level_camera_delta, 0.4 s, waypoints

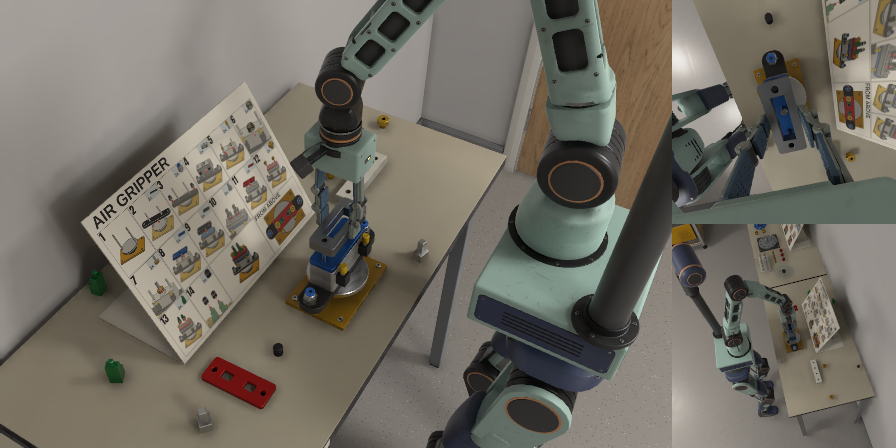R 17 878 861, 0 100 0, -87 0 49, 47. Base. Camera 1054, 1 72 69, 100 -1 0

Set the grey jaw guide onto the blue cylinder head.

R501525500500500500491 B500500500
